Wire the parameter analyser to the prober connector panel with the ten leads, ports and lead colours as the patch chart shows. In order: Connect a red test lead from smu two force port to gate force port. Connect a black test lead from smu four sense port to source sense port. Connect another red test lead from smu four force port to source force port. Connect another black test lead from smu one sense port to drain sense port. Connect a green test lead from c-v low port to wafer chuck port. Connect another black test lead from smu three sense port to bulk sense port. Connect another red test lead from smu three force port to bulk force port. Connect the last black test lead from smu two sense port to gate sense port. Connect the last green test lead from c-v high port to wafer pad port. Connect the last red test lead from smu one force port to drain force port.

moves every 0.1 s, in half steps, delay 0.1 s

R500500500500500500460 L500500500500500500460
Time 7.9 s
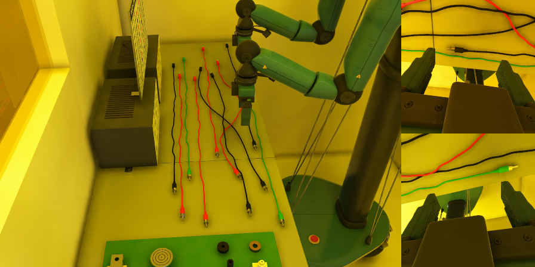C539 R542694604500600500500500600094e617661606 L536694515500600500500500600094e611661501

R488494502500500506460 L490494504500500506460
R470486506500500514460 L474486508500500514460
R450478513500500524500 L458478513500500524460
R434472517500500532500 L444472517500500532460
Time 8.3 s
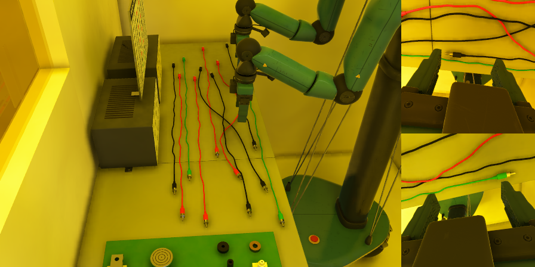C539 R537693605492600500500500600089e617661607 L532692516493600500500500600070e611660502

R428468517500500534460 L440468521500500534461
R426466517500500536460 L438466521500500536500
R426466517498500536471 L438466519498500536500
R428464517498500536500 L440466519500500536500
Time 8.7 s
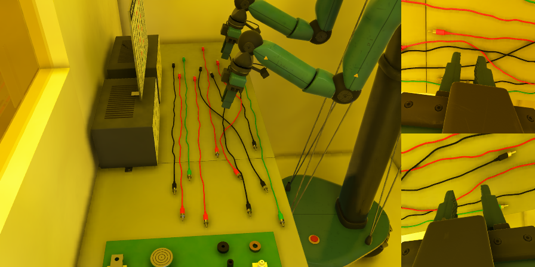C539 R521686608467594500500500600031e614661607 L519685520467594500500500600024e610660502

R436468515500500532500 L446468519500500532500
R448474513500500526500 L456474515500500526500
R466484508500500518500 L472484508500500518500
L490492502
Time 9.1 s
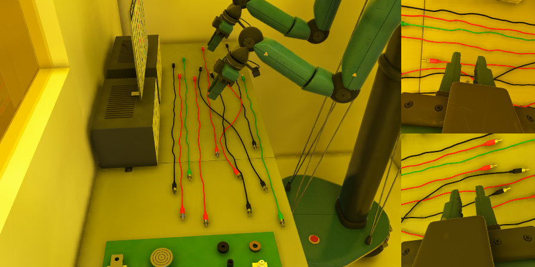C539 R508679612447585500500500600024e612661607 L508679524447585500500500600024e609660503

R500498500
L502500500
hold
L500500500
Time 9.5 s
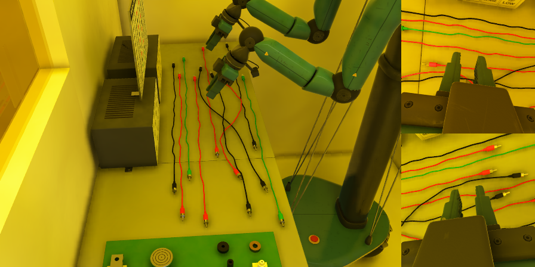C539 R507679612446584500500500600024e612661608 L507679524446584500500500600024e610660503

hold
B506496503
B514490507
B522485510
B526482512
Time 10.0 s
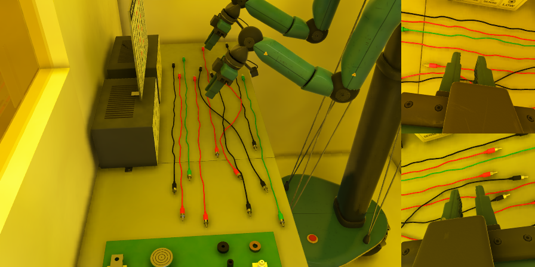C539 R505678612445584500499500600024e609661609 L506678524445584500499500600024e607660505

B529480513
B528481513
B524484512
B516489508
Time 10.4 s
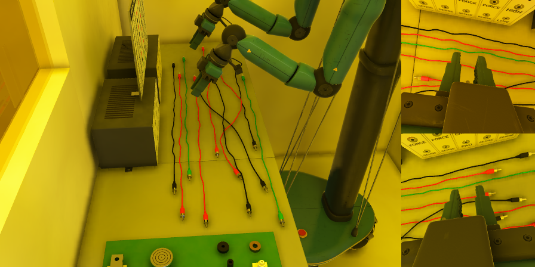C539 R488679616446584497495500600024e594661616 L493679528446584497495500600024e597660512

B507495504
hold
hold
hold
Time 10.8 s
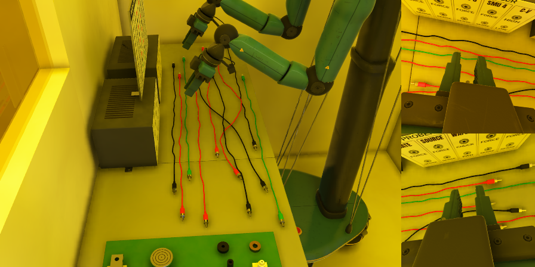C539 R483679616446584496493500600024e589661618 L489679528446584496493500600024e593660514

hold
hold
hold
hold
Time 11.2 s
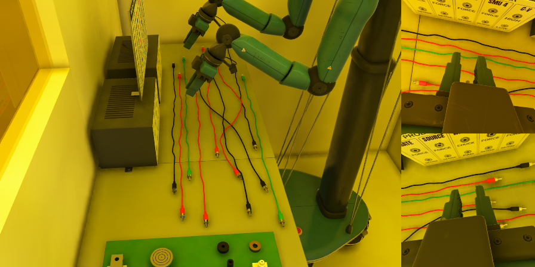C539 R484679616446584496493500600024e589661618 L490679528446584496493500600024e593660514

hold
R500504500500510500500 L501504482500490500500
R496512502500520500500 L498510464500480500500
R492518504500528500500 L495516448500472500500
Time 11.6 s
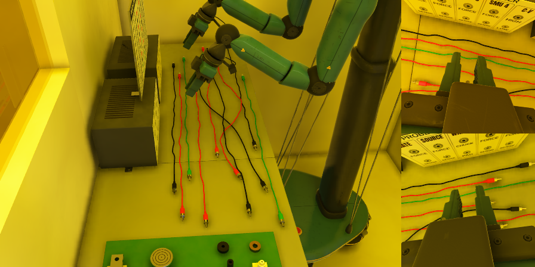C539 R484679616446584498496500600024e589661618 L489679527446584495490500600024e593660514

R492522504498534498500 L493520438502468498500
R492522504498536498500 L491522433502464498500
R492522504500536500500 L493520434500464500500
R492520506500536500500 L495518434500464500500
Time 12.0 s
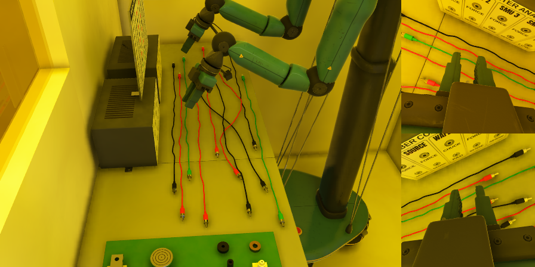C539 R482684616448585510521501598024e588661617 L488684514450585483467499594024e592660513

R494520504500536500500 L495518434500464500500
R494522504500536498500 L495520436500464498500
R494522504498536498500 L497522436500464498500
R494522504498536500500 L495520434500464500500
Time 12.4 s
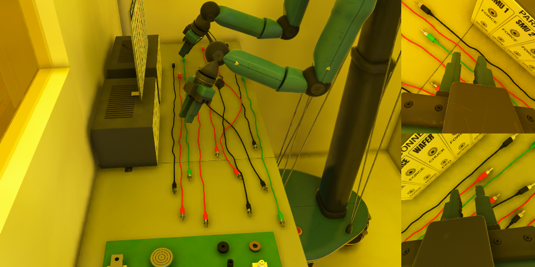C539 R480689617453585525547501588024e584660615 L487688499457585470442499582024e589659512

R494522504500536500500 L495520436500464500500
R496522502500536498500 L497520438500464498500
R496522502498536498500 L497520436500464498500
R494522502498534500500 L497518436502464500500
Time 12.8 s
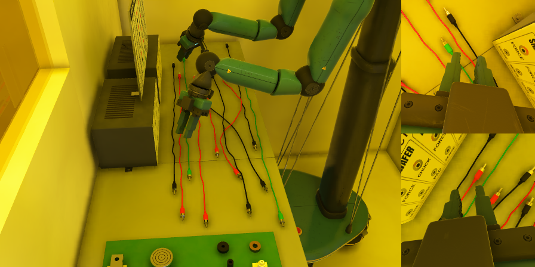C539 R479694618462585536570501571024e578658613 L486693484467586460422499562024e584658510

R494522502500534500500 L497520438502464500500
R496522502500536498500 L497520438500464498500
R496522502498536498500 L497518438500464498500
R496522502498536498500 L497520438500466500500
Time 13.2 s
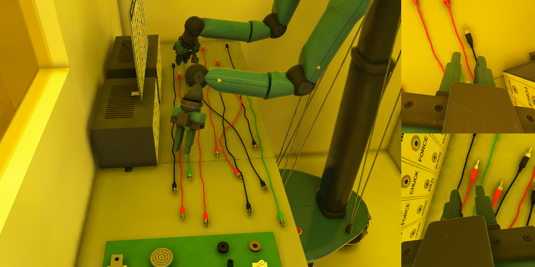C539 R478699619474586544587501549024e570656611 L485698470480586453407499538024e576655507

R496522502500536500500 L499522436500466500500
R496520500500536500500 L504522432500464500500
R496520500498534500500 L506524430500464500500
R496518500498530500500 L509526436502472500500
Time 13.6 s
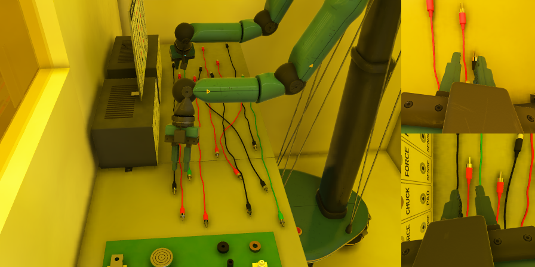C539 R477704619488586549597500523024e561652609 L485703455494586450401500511024e566651502

R498514500498522498500 L511522446500480500500
R500506500500512498500 L508512468500488500500
R502500500500504500500
L502498502
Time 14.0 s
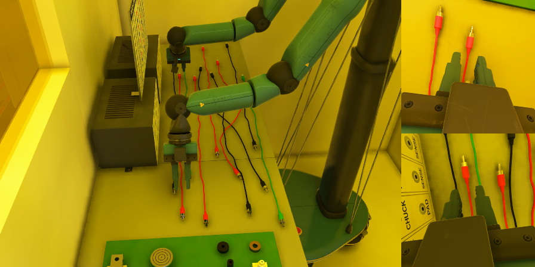C539 R476708619498586550600499506024e555648607 L487708444503587450400500494024e561647496

hold
hold
hold
R497520520 L499522482
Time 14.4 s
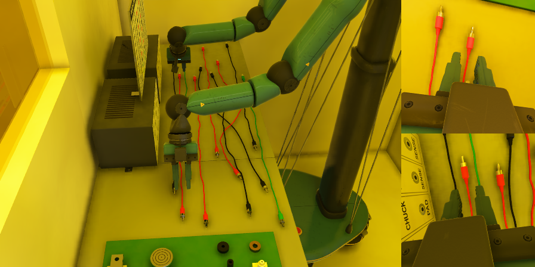C539 R476707619497587550600500506024e555648608 L487707444503587450400500494024e561647496

R494540540 L500544466
R493554548500498500500 L500554458
R494558548500498502500 L498558460
R496546532 L499546472500502500500
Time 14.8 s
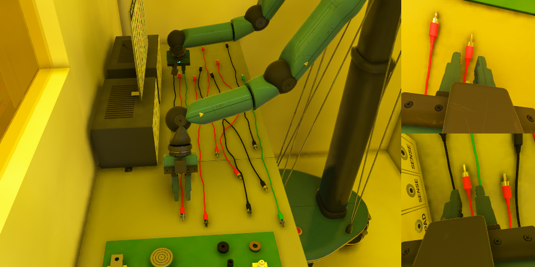C539 R475715626497587550600500506024e554647610 L487716438503587450400500494024e558644493

R499528514 L501528486
R502512506 L500512494
R502502502
hold
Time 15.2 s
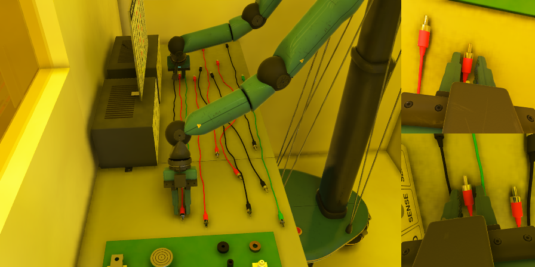C539 R474723631497586550600500506024e552646612 L486723434503587450400500495024e553639489

hold
L502502500
R500500498
hold
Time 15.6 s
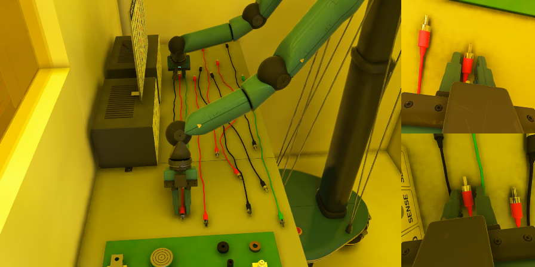C539 R475723631496587550600500507024e552646612 L486723434503587450400500495024e553639489

R498500496
hold
hold
R500500500
